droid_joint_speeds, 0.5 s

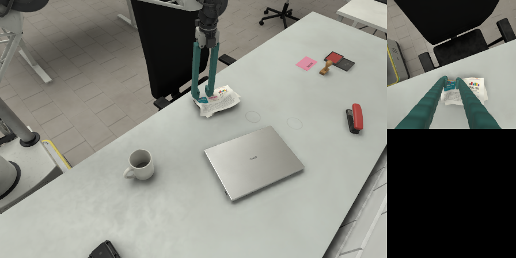R joints -68 38 70 0 72 -85, 433 906 802, 1 0 -100, 46 89 0, 36. Torso joints 185. Camera 943 306 1535, -41 45 -79, 70 71 4

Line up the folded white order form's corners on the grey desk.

[0.00, -0.02, -0.07, 0.00, 0.09, 0.00, 0.79, 0.000]
